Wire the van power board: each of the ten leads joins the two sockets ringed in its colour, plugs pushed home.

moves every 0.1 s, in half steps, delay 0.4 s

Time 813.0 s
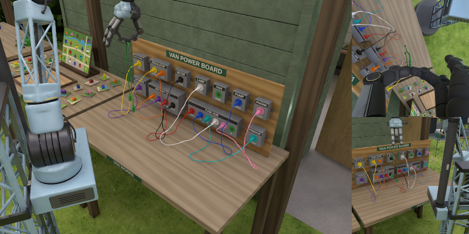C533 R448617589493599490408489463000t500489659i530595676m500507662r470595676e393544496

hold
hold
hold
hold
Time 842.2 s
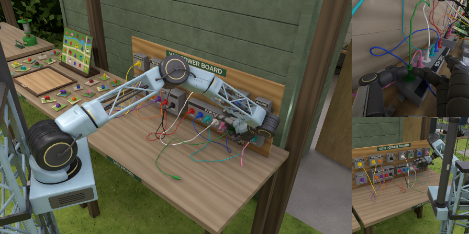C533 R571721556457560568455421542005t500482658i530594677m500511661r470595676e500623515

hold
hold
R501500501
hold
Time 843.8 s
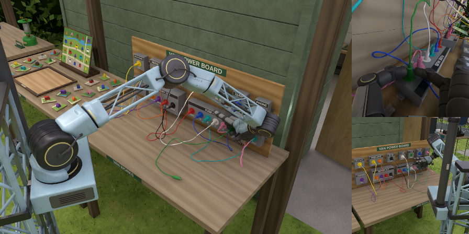C533 R571721556457560568455421541015t500480658i530618663m500519660r470622660e500622515

R470502375r500496504
R475502371i500503497
R475502371500500500500i500503497
R470500375497508497500e508480471
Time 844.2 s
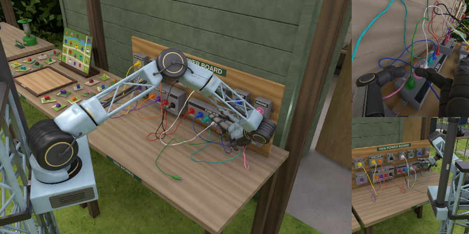C533 R564721542458560568455421542018t500478657i530622659m500520660r470629653e498615514

R466502379492520494500
R462500402482534489500
R461500425478546485500i500503497
R453500440472554485500
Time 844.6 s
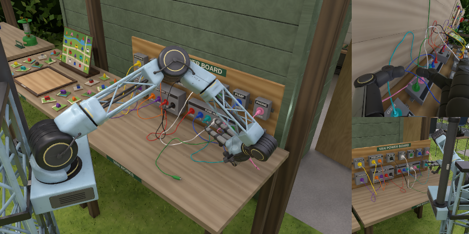C533 R558721516458560568455421541025t500475657i530621660m500523660r470625657e501611506

R446500447468560486500e416428550
R441498456468560489500i500503497e402436562
R440500476469554493500
R444502489472548496500i500503497
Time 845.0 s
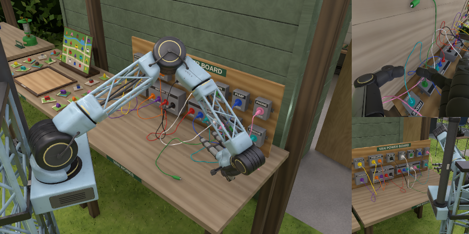C533 R550721495479569570461429558025t500474657i530620661m500523660r470625657e496600504

R448502502473544497500i500507494e396436535
R451502512473542500500e399420505
R454500518476540503500e403418488
R455502522476540503500i500503497e405440500
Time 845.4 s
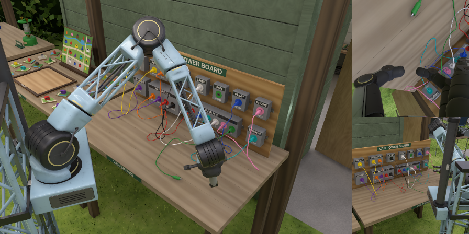C533 R541722487510581558483444581026t500474657i530618662m500523660r470625657e478587515

R459502524477536505500e410466520
R462502524480534505500
R466504523481534506500
R464506522483532508500e437492525
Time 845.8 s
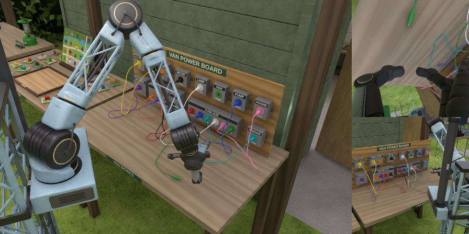C533 R530722487527590533513462592026t500474657i530624658m500523660r470625657e458572518

R462508524483530508500e440506535
R462512527485528508500e435530559
R462516527485528508500e427556583
R461522525487524506500e427570589
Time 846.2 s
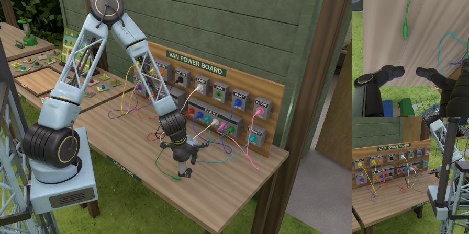C533 R521723491530595512539477589026t500474657i530624657m500523660r470625657e441566522

R461538522491516505500e453562567
R467550517497508503500e485546540
R481546509e507530523
R493532504e516518512
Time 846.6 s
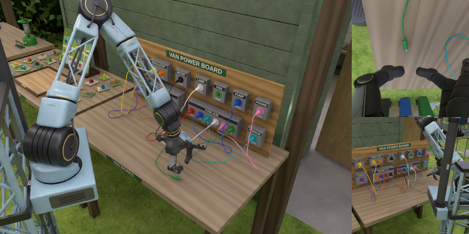C533 R513725496525597495558489581026t500474657i530625657m500523660r470625657e427572534

R499516501e513508505
R500506500e504502499
Re501500499
hold
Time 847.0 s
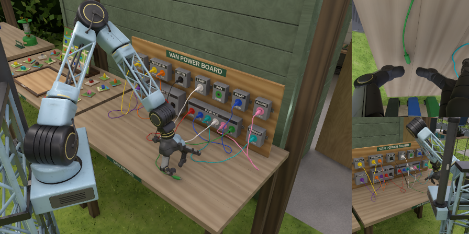C533 R507734500523597490564493576026t500474657i530625657m500523660r470625657e422582545

hold
R499506499500490500500
R496512496500480500500
R495516494500476500500
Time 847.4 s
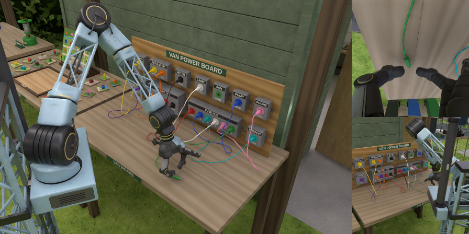C533 R506737500523597490564493577026t500474657i530625657m500523660r470625657e423584545

R494520497500476500500
R494522497499476499500
R496524496499478499500
R497524497500486500500
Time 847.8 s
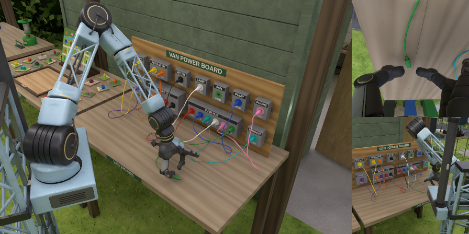C533 R506738500523597491558493581026t500474657i530625657m500523660r470625657e425583545

R499522499500494500500
R500518500
R499514499
R499508499
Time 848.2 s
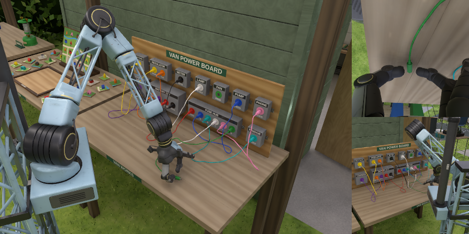C533 R505743499525597495543494590026t500474657i530625657m500523660r470625657e427588548

hold
Rt500500502m500498500
R500504503503500500500t500503501m500495500
hold
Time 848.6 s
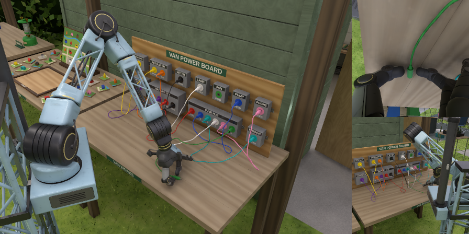C533 R505746499525597495541494591025t500475657i530625657m500523660r470625657e428593551

Rt500503501m500495500
R501504501t500503501m500495500
Rm500495500
Rt500503501m500495500
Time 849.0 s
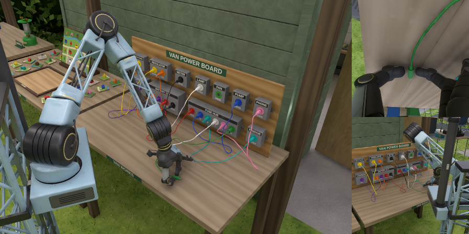C533 R504747499525597496541493591021t500476656i530625657m500521660r470625657e428593551

Rt500503501m500495500
Rm500499500
Rt500499500i500499501m500497498
Rt500502499i500494505m500493496r500497503
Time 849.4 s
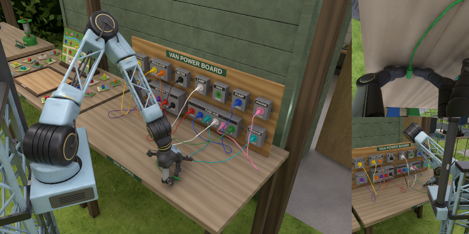C533 R504747499525597496541493591012t500479656i530625657m500515660r470625657e429593550

Rt500504498i500493506m500489494r500492506
Rt500505498i500492506r500491508
Rt500506499i500492506m500490495r500492506
Ri500492506m500490495r500492506
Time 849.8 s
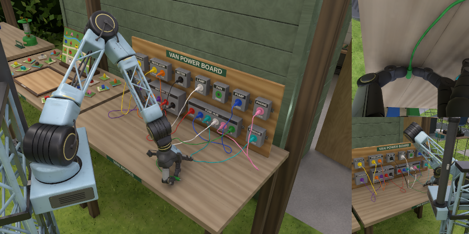C533 R504747499525597496541493591010t500480656i530624657m500514660r470625657e428593550

Ri500492505r500492506
Rt500507498i500492505m500489495r500492505
R500502500t500509496i500492505m500486492r500493504
R500490500t500516492i500492505m500476484r500498501
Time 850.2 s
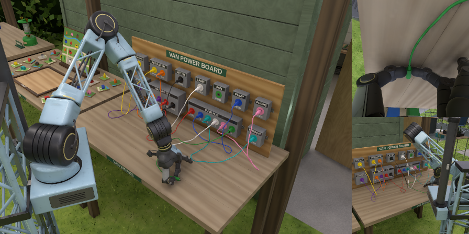C533 R505747499525597496541493591008t500480656i530617663m500512659r470615665e429593551

R500474500t500522487i500492505m500467475r500496502
R499450499t500520487i500492505m500469476r500494503e480444467
R499430499t500518489i500492505m500472480r500492504e467430455
R500410503501494499500t500515492i500492504m500476485r500491504e453422448
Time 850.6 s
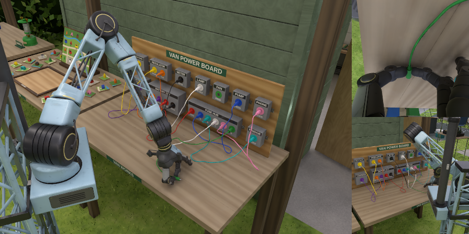C533 R505746499525597497541492591007t500481657i530613666m500511660r470605671e429593550

R503398506506486497500i500491504r500492504e451412434
R512400522516472496500t500517489i500492504m500473481e468408418
R524408541523460495500t500519488m500470478r500497501
R535416560529452496500t500521486m500467475r500500499
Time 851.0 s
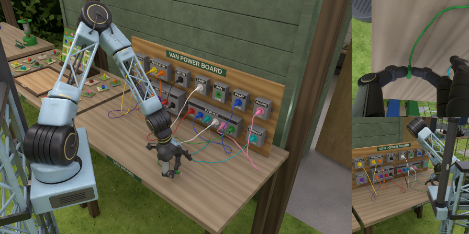C533 R505735499525597497540492591006t500482657i530603672m500511660r470599674e425582544

R543422577533444497500t500522485i500499500m500466473r500501499
R548430586537440502500
R552434590537440505500i500501500e575492464
R552438590536442507500e583512484
